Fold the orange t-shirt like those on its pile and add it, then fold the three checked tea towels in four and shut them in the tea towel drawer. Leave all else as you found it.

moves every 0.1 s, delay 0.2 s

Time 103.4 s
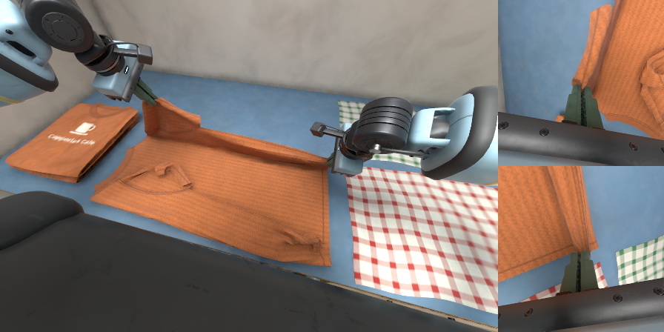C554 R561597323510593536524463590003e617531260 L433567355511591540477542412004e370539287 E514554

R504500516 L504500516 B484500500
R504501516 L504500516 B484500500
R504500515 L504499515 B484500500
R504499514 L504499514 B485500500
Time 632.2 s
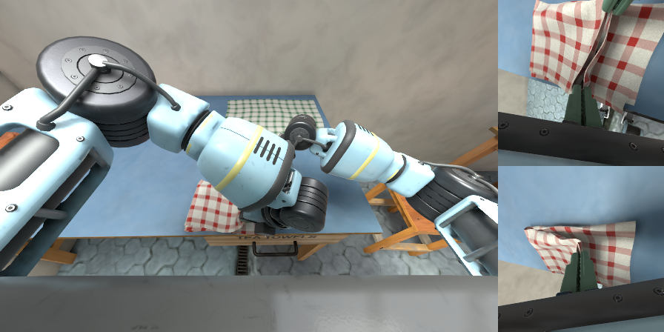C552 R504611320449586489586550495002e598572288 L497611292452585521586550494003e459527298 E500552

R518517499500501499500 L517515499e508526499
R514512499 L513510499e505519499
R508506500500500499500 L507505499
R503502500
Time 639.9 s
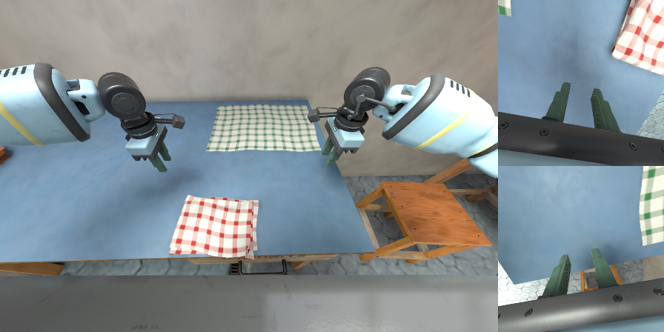C552 R562597334500600500500500600033e616551282 L437597328500600500501500400033e379532279 E500552

hold
B501499500
hold
B501499500
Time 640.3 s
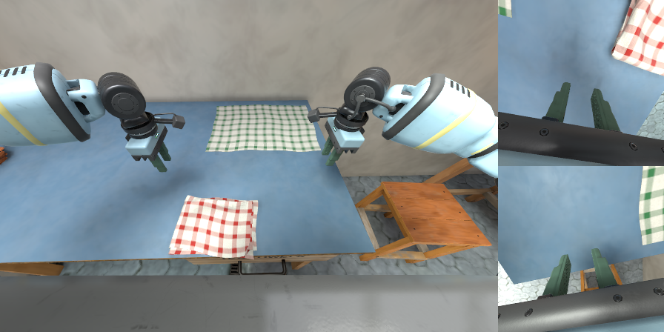C552 R562597334500600500500500600033e616551282 L437597329500600500501500400033e379532279 E500552

B502499500
hold
B502499500
B502498500
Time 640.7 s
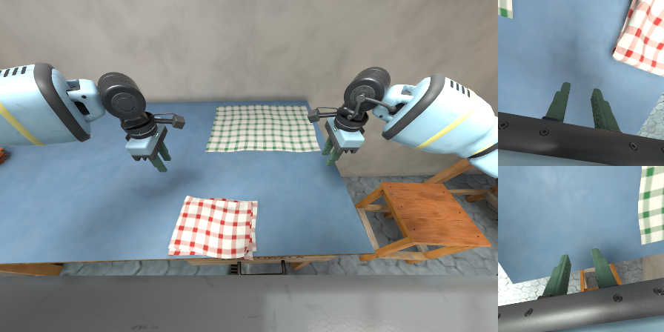C551 R562597334500600500500500600033e616551282 L437597329500600500501500400033e379532279 E500552

B503498500
B503498499
B503498499
B503497500
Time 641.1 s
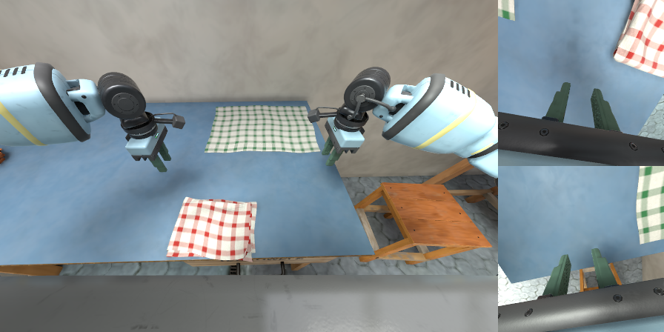C552 R562597334500600500500500600033e616551282 L437597329500600500501500400033e379532279 E500552

B503497500
B503497500
B504498499
B504497500
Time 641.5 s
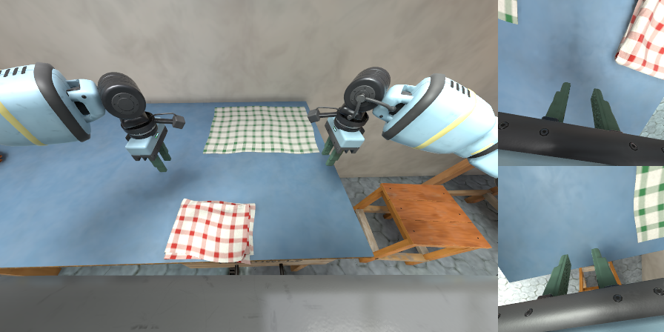C552 R562597334500600500500500600033e616551282 L437597329500600500501500400033e379532279 E500552

B504497500
B504497500
B504497499
B504497499
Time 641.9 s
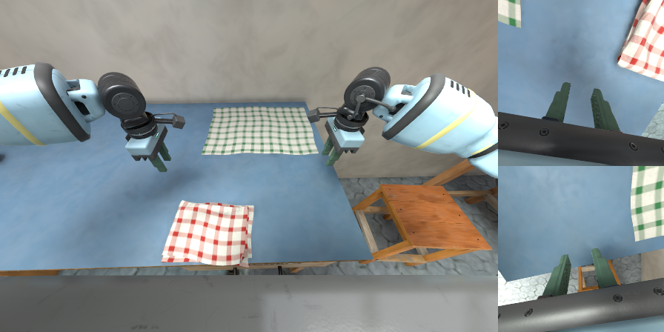C552 R562597334500600500500500600033e616551282 L437597329500600500501500400033e379532279 E500552

B505497499
B505497500
B505496500
B504496500
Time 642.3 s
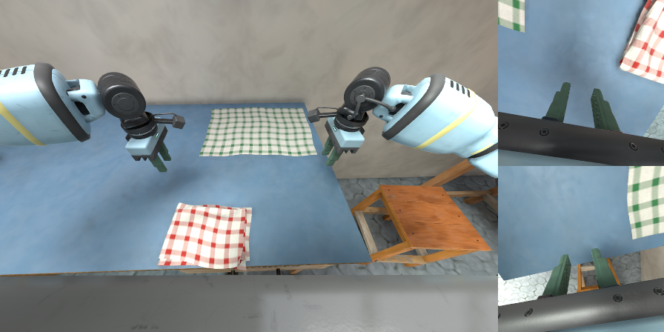C552 R562597334500600500500500600033e616551282 L437597329500600500501500400033e379532279 E500552

B504497499
B504497499
B504497500
B504497500
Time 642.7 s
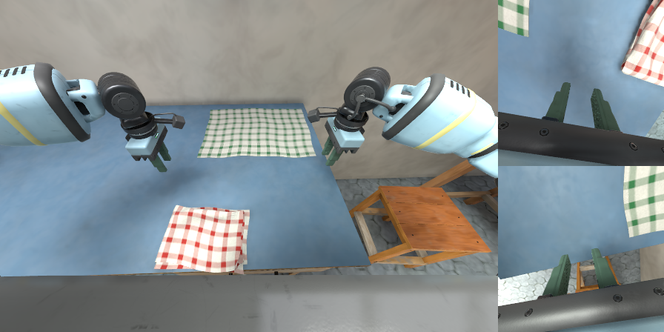C552 R562597334500600500500500600033e616551282 L437597329500600500501500400033e378532279 E500552

L500500500 B504497500
B504497499
B504497499
B504497500
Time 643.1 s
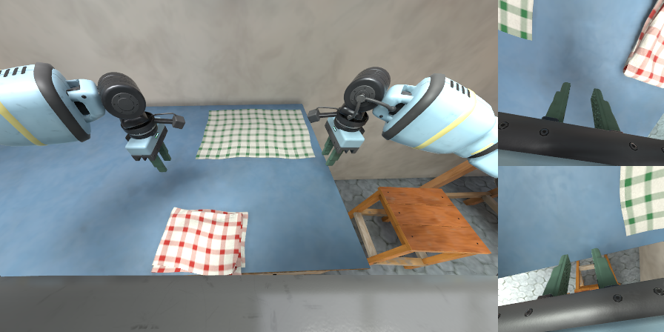C552 R562597334500600500500500600033e616551282 L437597329500600500500500400033e379532279 E500552

B504497500
B503498500
B503498499
B503498500
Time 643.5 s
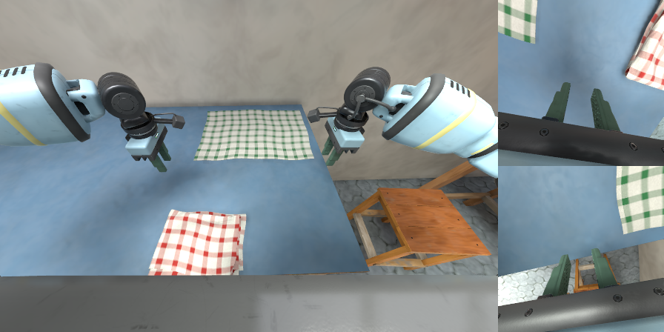C552 R562597334500600500500500600033e616551282 L437597329500600500501500400033e379532279 E500552

B503498500
B502498500
B502498499
hold
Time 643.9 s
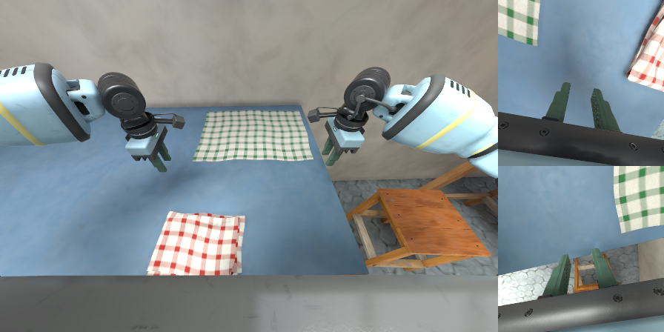C552 R562597334500600500500500600033e616551282 L437597329500600500501500400033e379532279 E500552

B502499500
hold
hold
B501499500
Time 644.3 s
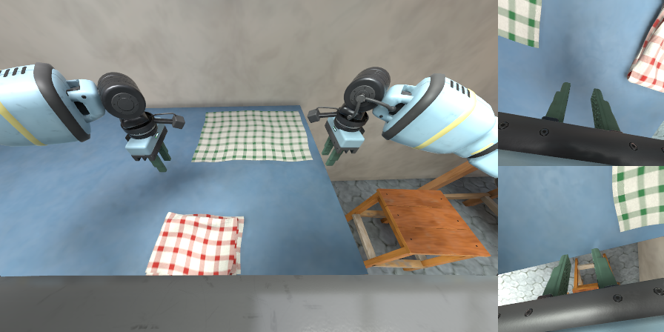C552 R562597334500600500500500600033e616551282 L437597329500600500501500400033e379532279 E500552

hold
B502498500
B507495499
B513491499
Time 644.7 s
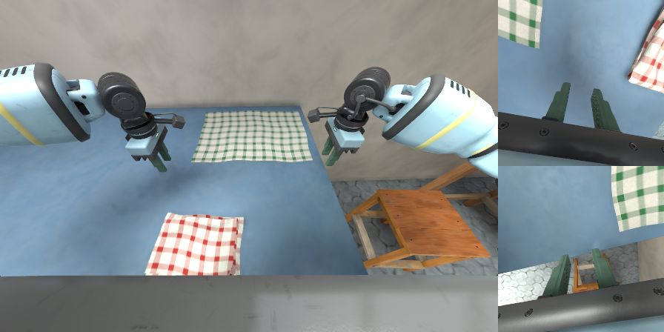C552 R562597334500600500500500600033e616551282 L437597329500600500501500400033e379532279 E500552

B513490499
hold
hold
hold
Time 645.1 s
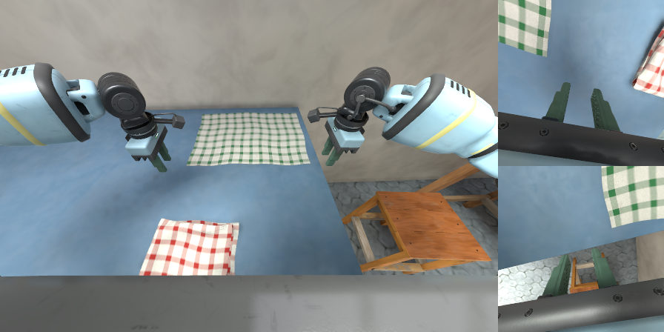C552 R561597334500600499500501600033e615550281 L436597328500600499501499400033e378532278 E500552

hold
hold
hold
hold
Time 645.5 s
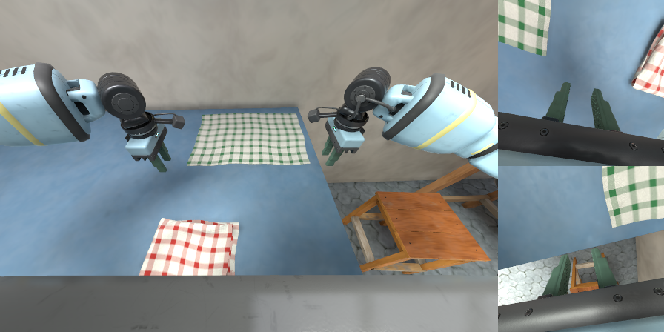C551 R562597334500600500500500600033e617551282 L437597329501600500501500400033e379532279 E500552

hold
hold
hold
R496503507 L505503509
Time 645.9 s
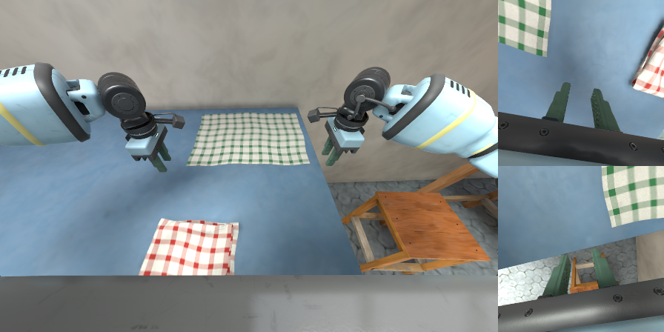C552 R562597334500600500500500600033e617551282 L437597329500600500501500400033e379532279 E500552

R491507515 L509506519
R487513522 L513512529
R487518526 L514517533
R489522526 L512522531
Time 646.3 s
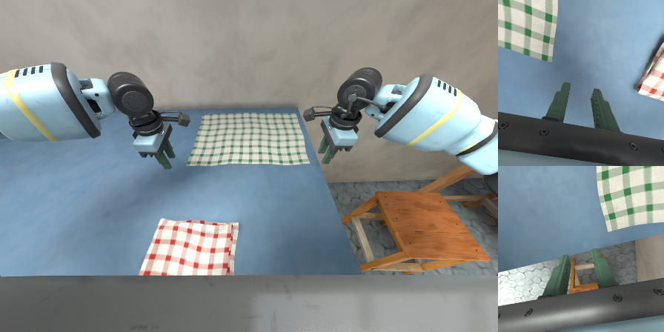C551 R559599338500600499500501600033e614551284 L439599334500600499501499400033e382533282 E500552

R492525523 L509525528
R495529520 L505528524501500501500e521511513
R498531518501500500500 L502530520
R500527514 L500526513
